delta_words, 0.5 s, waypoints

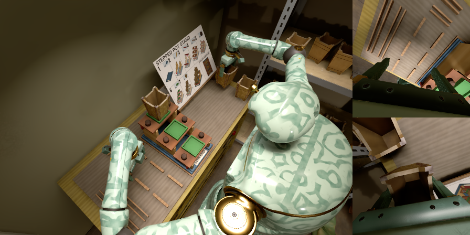R 283 775 879, 0 100 0, -75 0 -66, 90. L -185 735 280, 0 100 0, 30 0 95, 110. Base. Camera 1739, -2 82 57, 100 3 0

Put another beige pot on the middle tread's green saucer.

R left 90 up 63 near 116 ccw 4 close 10 L right 0 B500500500
